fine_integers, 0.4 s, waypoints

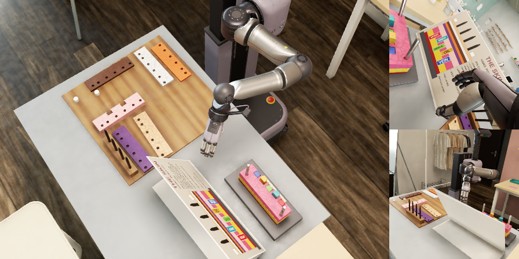R 369 -475 179, -1 -3 -100, 53 -85 2, 64, tips 12 1 104, 18 78 105, 4 77 105, -10 78 103. Base. Camera 865 -874 1576, -37 24 -90, 58 81 -2
36890,-47542,17896,29917,8592,-254,6391,1227,85,10430,1781,7752,10538,368,7718,10504,-1044,7800,10256,0,0,0

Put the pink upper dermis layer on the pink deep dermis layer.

22630,-53922,14346,27750,14290,-215,6397,1240,91,10407,1778,7772,10536,372,7725,10499,-1038,7790,10231,-7,28,2
